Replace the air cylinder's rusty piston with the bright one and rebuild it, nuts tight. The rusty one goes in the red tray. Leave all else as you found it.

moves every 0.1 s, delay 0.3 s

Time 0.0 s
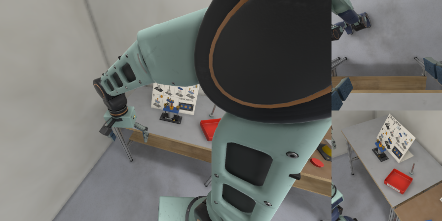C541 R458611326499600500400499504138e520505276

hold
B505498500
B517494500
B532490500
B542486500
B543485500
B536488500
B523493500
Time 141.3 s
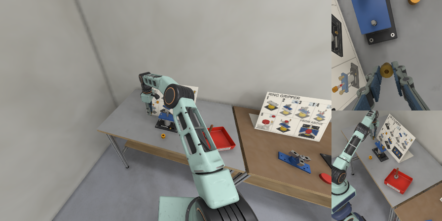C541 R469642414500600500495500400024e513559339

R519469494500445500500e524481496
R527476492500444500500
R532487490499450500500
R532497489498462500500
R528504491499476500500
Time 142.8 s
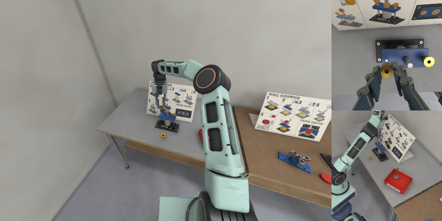C541 R490626407500600500600500493024e537543333

R500515501
R500513500
R500509500
R500504499
hold
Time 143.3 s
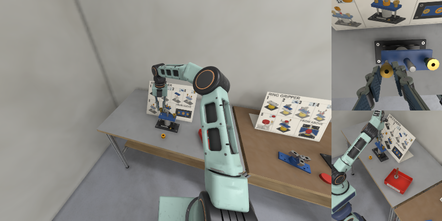C541 R490633407500600500600500493024e537546335

R500499500
hold
hold
R500501500
hold
R500503500
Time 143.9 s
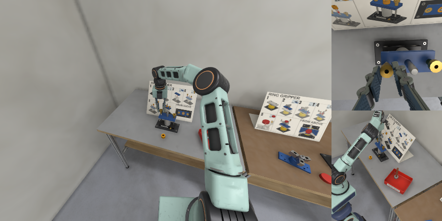C541 R490634407500600500600500493024e538546335

R500504500
R500504500
R500504500
R500504500
R500504500
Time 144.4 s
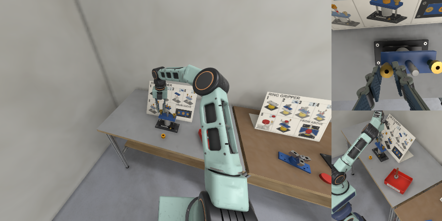C541 R490636407500600500600500493024e538547335

R500503500
hold
hold
R500501500500501500500
R500501500500506500500
R500501500500524500500
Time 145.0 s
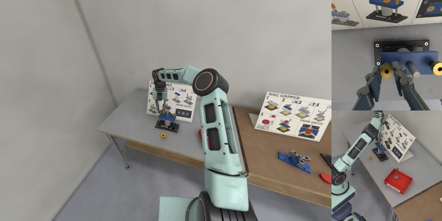C541 R490637407500600500600500493024e538547336

R500501500500542499500
R500501500500551499500
R500501500500551500500
R501501500500551500500
R501501500500552499500
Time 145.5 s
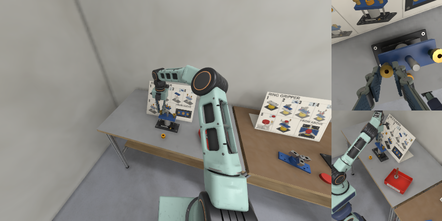C541 R490637407500600500587500450024e534545334

R501501500500552499500
R501501500500551499500
R501501500500552499500
R501501500500552499500e491497497
R501501500501552499500
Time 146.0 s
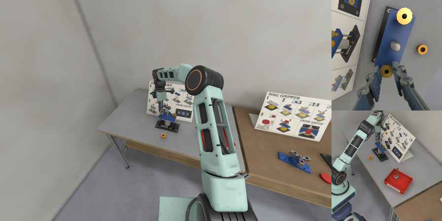C541 R490637407499600500506500400024e529542332

R501501500501552499500
R501501500500552499500
R501501500500551499500
R501501499500551499500
R501501499500552499500
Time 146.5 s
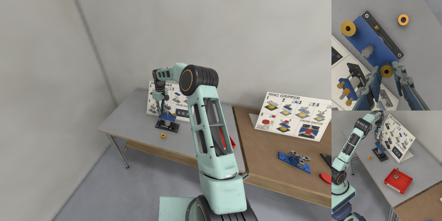C541 R490637407499600500414500449024e523540331

R501501499500552499500
R501501499501552499500
R501501500501552499500
R501501500500552499500
R501501500500552499500
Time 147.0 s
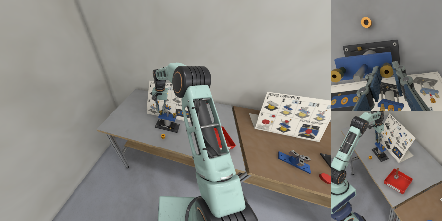C541 R490638407499600500406499534024e517539328

R501501500500552499500
R501500500500552499500
R501500500500552499500
R501500500501552499500
R501500500501551499500e491501498
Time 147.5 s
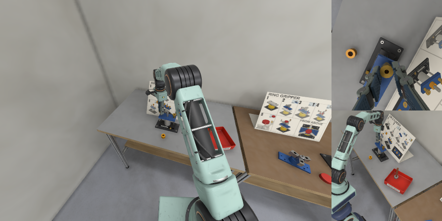C541 R490638407499600500478500598024e510540327

R501500500500551499500
R501500500500548499500
R501500500501530499500
hold
R501500500500501499500
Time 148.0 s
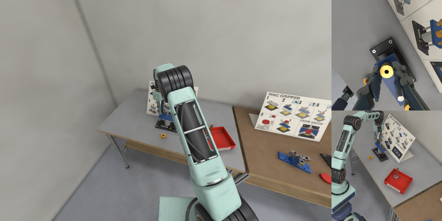C541 R490638407499600500575501566024e505541325

hold
hold
R501500500500500499515
R501500500500500499509
hold
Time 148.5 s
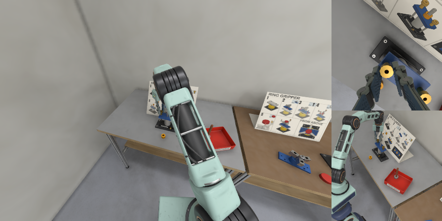C541 R490638407500600500581500559024e504541325

R499500500500499500500
R499500500500495500500
R500500500500478500500
R500500500500459500500
R500500500499450501500
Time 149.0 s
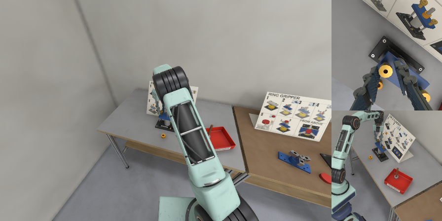C541 R491638407500600500580500560033e504541325

R500500500499449501500
R500500500499449500500
R499500500500449500500
R499500500500449501500
R500500500499449500500
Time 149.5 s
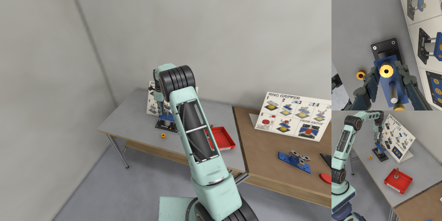C541 R491638407500600500502500600033e509540326

R500500500499449500500
R500500500499449500500
R501500500499449500500
R500500500499449501500
R500500500499449501500
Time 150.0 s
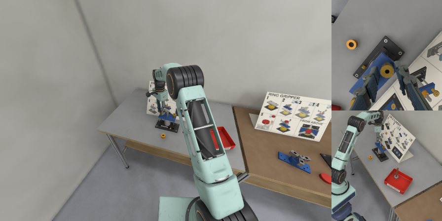C541 R490638407500600500424500565033e515539328

R500500500500449500500
R500500500500449500500
R499500500499449500500
R500500500499450500500
R500500500499449501500
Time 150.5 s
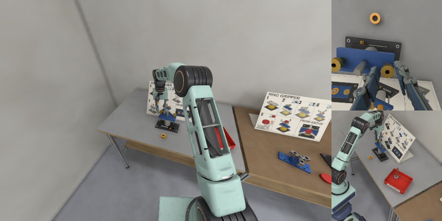C541 R490638407500600500404500472033e521540330

R500500500500449501500
R500500500500449500500e514504504
R500500500500449500500
R500500500499450500500
R500500499499448500500
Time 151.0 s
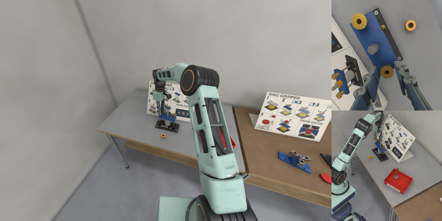C541 R490638407500600500469500405033e528542332

R500500500500448500500
R500500500500449500500
R500500500499449500500
R500500500499449500500
R500500500500453501500
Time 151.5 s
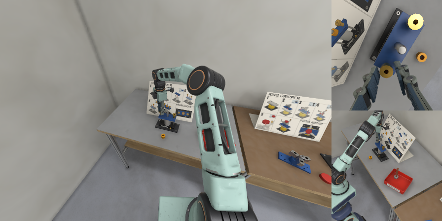C541 R490637407500600500562500422033e533544334

R500500500500471501500
hold
R499500500500499500500
hold
hold
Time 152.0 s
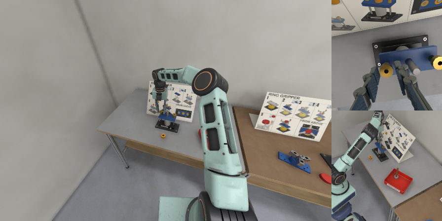C541 R490637407500600500599500485033e537547335

hold
R500500500500502500487
R500500500500506500500
R500500500500523500500
R500500500500542500500
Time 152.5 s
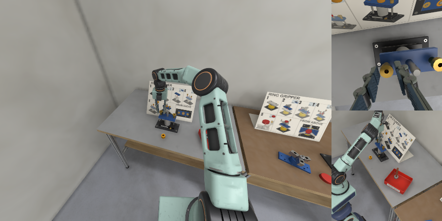C541 R490637407500600500598500483029e537547335

R500500500500550500500
R500500500500551499500
R501500500500552499500e492496497
R501500500501551499500
R501500500501551499500
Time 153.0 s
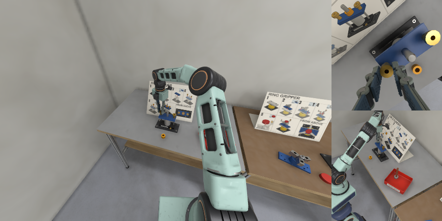C541 R490637407500600500563500422024e533544334

R501500500500551499500
R501500500500551500500
R501500499501551499500
R501500499500551499500
R501500499500551499500
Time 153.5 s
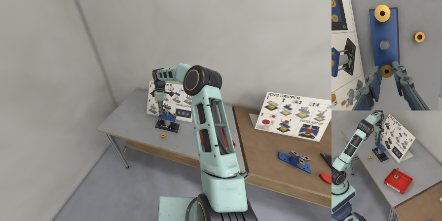C541 R490638407499600500462500408024e528542332

R501500499500551499500
R501500499500551499500
R501500499500551499500
R501500499500551499500
R501500499500551499500
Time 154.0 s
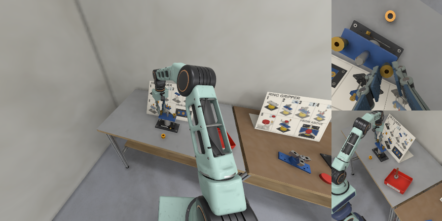C541 R490638407499600500404499471024e521540330

R501500499500551499500
R500500499500550499500
R500500499500550499500
R500500499500550499500
R500500499500551499500
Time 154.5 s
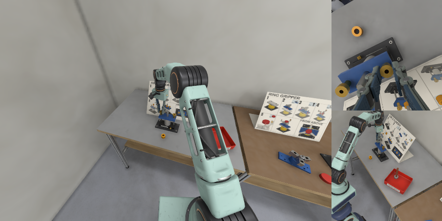C541 R490638407499600500423499563024e515539328

R500500499500551499500
R500500499500551499500e491501497
R500500499501551499500
R500500500501551499500
R500500500500551499500
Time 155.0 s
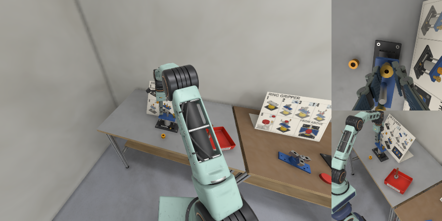C541 R490638407499600500518500598024e509540326

R500500500500547499500
R500499500501529499500
hold
hold
R501499500500500499500
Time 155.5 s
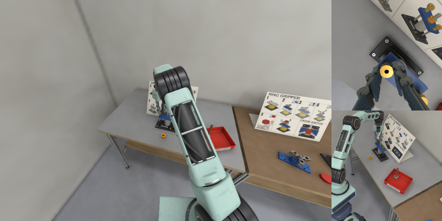C541 R490638407499600500580501560024e504541325

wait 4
R501499500500500500515
R501499500500500500509
hold
hold
R499501500500488500500
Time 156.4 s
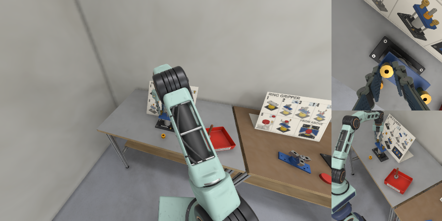C541 R491638407500600500581500559028e504541325

R499501500500468500500
R500500500500454500500
R500500500499449500500
R500500500499448500500
R500501500499449500500
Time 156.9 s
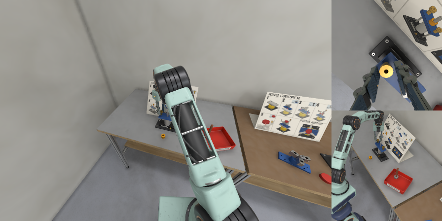C541 R490638407500600500558500582033e506540325

R500500500500449500500
R500500500500449501500
R500500500499449501500
R500500500499449500500
R500500500499449500500
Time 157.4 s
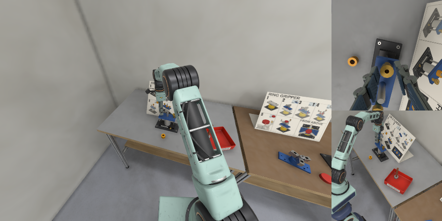C541 R490638407500600501464500593033e512539327

R500500500499449500500
R500500500500449500500
R499500500500449501500
R500500500499449501500
R501500500499449500500
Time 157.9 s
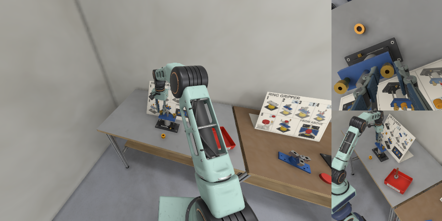C541 R490638407500600500401500512034e518540329

R500500500499449500500
R499500499499448500500e514504505
R500501500500449500500
R500500500500450500500
R500500500499450500500
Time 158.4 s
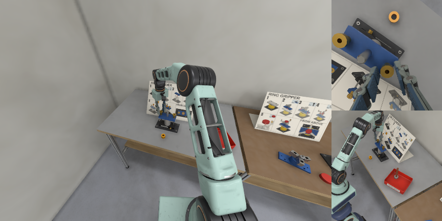C541 R490638407500600500428500431033e525541331

R500500500499449501500
R500501500499449501500
R500500499500449500500
R499500500500461500500
R500500500500482500500
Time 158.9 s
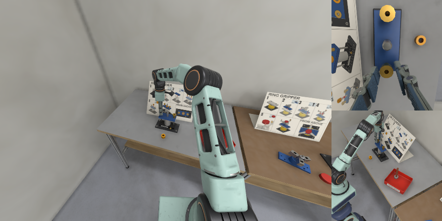C541 R490638407500600500518500402033e531543333

hold
hold
R500500500500502500487
R500500500500506500500
R499500500500524500500
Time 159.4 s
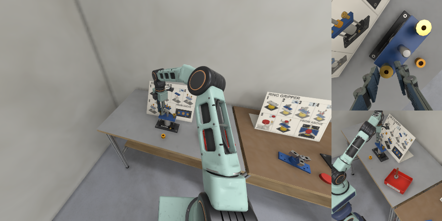C541 R490638407500600500559500420034e533544334

R500500499500542500500
R500500499500549500500
R500500499500551500500
R500500499500551499500
R500500499500550499500
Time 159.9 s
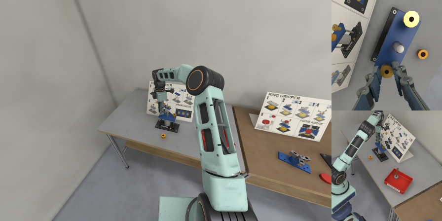C541 R490638407500600500519500402025e529543333

R500500499500551500500
R500500499501552500500
R500500499500551499500e491498497
R500500500500550499500
R500500500500550499500
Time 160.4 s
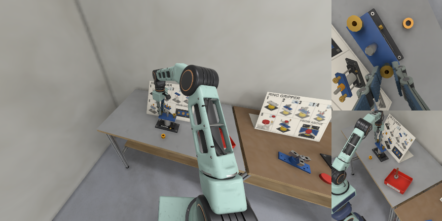C541 R490638407499600500429500430024e523540330

R500500500501551499500
R500500500501551499500
R500500500501551500500
R500500500500551500500
R501500500500550499500
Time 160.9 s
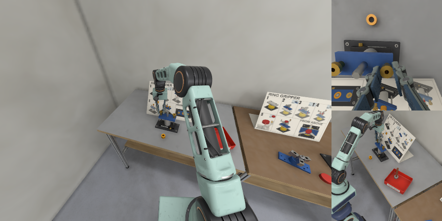C541 R490638407500600500402500519024e518540329

R501500499501550499500
R501500499501551499500
R501500499500552499500
R501500499500551499500
R501500499501551499500
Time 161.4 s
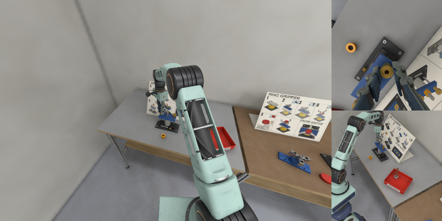C541 R490638407500600500461500592024e511539327

R501500499501551499500
R501500499500551499500
R501499499500547499500
R501499499500529499500
R501499499500510499500
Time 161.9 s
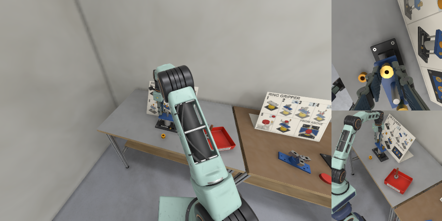C541 R490638407499600500555500584024e505541325

hold
hold
R501499499500500499515
R501499499500500499509
hold
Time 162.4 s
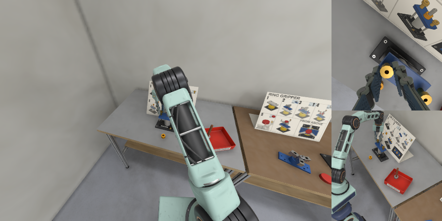C541 R490638407499600500581501559024e503541325

hold
R500501500500488500500
R500501500500467500500
R500500500499453500500
R499500500499449500500
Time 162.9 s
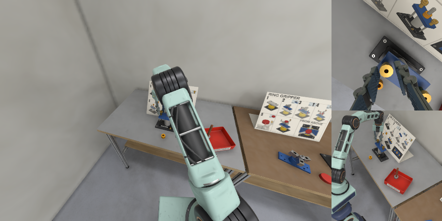C541 R490638407500600500576500564033e503541325

R500500500499449501500
R500500500499449501500
R500500500500449501500
R500500500500450500500e515499504
R500500500499449500500
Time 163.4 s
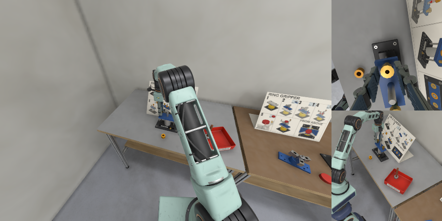C541 R490638407500600500502500600033e509540327

R500500500499448500500
R500500500499449501500
R500499500499449501500
R501500501500449500500
R500500500500449500500
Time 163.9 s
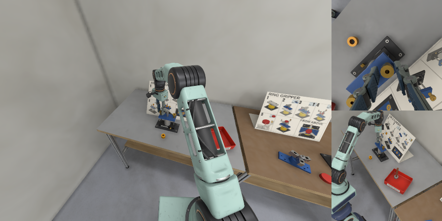C541 R490638407500600500418500557033e516539328

R499500499499448500500
R500501500499449500500
R500501501499449500500
R500500500499449500500
R500500500500449501500
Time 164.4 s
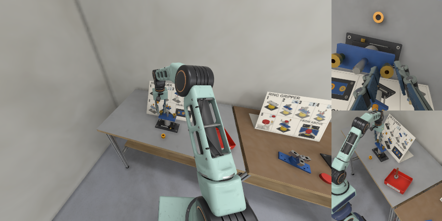C541 R490638407500600500407500464033e522540330

R500500500500449501500
R500500500499449500500
R500500500499449500500
R500500500500449500500
R500500499500449500500
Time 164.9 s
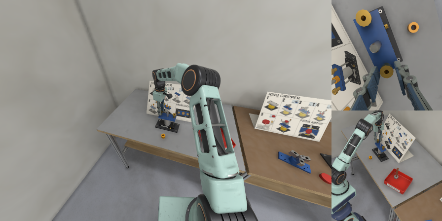C541 R490638407500600500488500401033e528542332

R500500500500460500500
R500500500500481500500
R500500500
hold
hold
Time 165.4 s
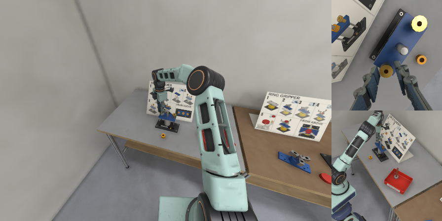C541 R490638407500600500558500419033e532544334

R500501500500502500479
R500500500500506500500
R500500500500523500500
R500500500500541500500
R500500500500548500500e494497498
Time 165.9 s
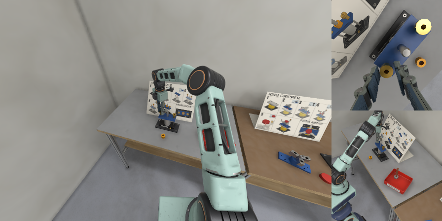C541 R490638407500600501556500417025e532544333

R500499499500549500500
R500499499500549500500
R500499499500550500500
R500499499501549499500
R500499499501550499500
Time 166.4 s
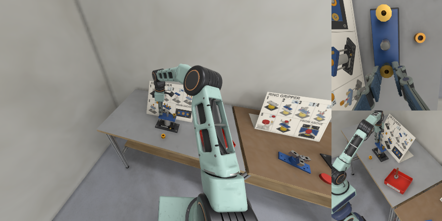C541 R490638407500600500473500404024e528542332

R500499499501550499500
R500499499500549499500
R500499499500549499500
R500499499501549499500
R500499499501550499500
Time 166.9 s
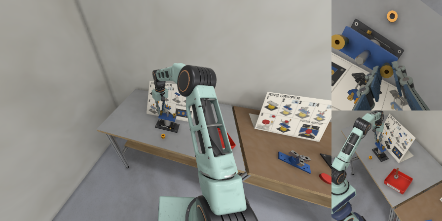C541 R490638407499600500403499474024e522541330

R500499499500550499500
R500499499500549499500
R500499499500547499500
R500499499500537499500
R500499499500524499500
